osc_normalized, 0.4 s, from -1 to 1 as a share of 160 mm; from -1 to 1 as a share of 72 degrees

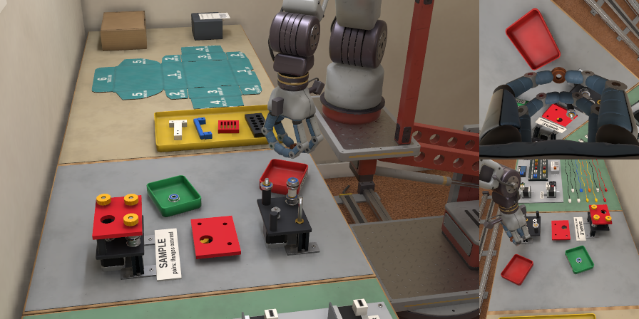R 573 376 922, -1 -1 -100, -59 81 0, 15, tips 18 -15 132, 18 16 132, -18 6 131, -18 -6 131. Camera 839 1392 1502, -14 -86 -50, -99 16 0

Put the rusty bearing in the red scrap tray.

[-0.016, -0.359, -0.223, 0.001, -0.005, -0.563, 0.99, 0.000, 0.000, 0.000, 0.000, 0.000, 0.000, 0.000, 0.000, 0.000, 0.000, 0.000, 0.000]
